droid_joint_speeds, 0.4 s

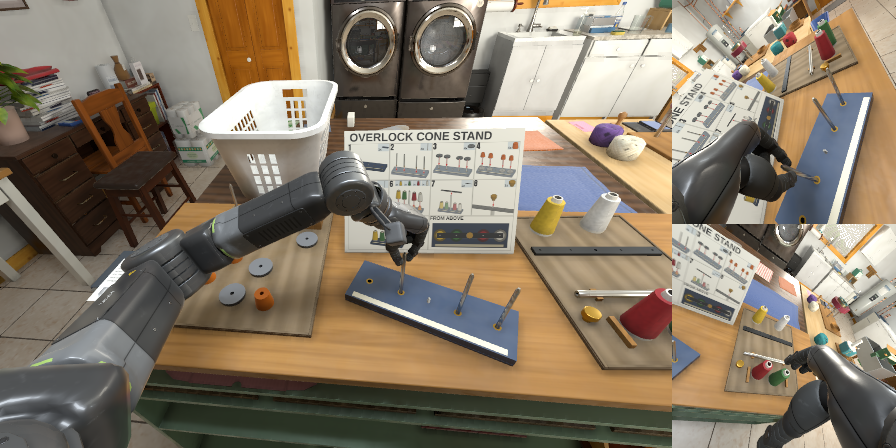R joints 109 66 -69 110 -99 92 -138, 469 -315 1115, 0 0 -100, 100 0 0, 96, tips 15 -12 123, 21 106 124, 4 106 125, -13 107 122, -28 104 102. L joints 69 39 -54 107 62 -75 18, 521 100 930, 4 -3 -100, -76 64 -5, 1, tips 17 -35 124, 17 -57 126, 7 -45 63, -10 -43 56, -22 -42 51. Torso joints 239. Base. Head 25 35. Camera 118 37 1338, 69 35 -63, 43 -90 -4

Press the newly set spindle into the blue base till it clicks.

[0.00, 0.00, 0.00, 0.00, 0.00, 0.00, 0.00, 0.00, 0.000, 0.000, 0.000, 0.000, 0.000, 0.000, 0.000, 0.000, 0.000, 0.000, 0.000, 0.000, 0.000, 0.000, 0.000, 0.00, 0.00, 0.00, 0.00, 0.00, 0.00, 0.00, 0.89, -0.003, 0.016, 0.000, -0.002, -0.021, 0.000, 0.000, -0.002, 0.010, 0.000, 0.001, 0.008, -0.001, 0.000, 0.007, 0.000, 0.000, 0.000, 0.000, 0.00, 0.00]
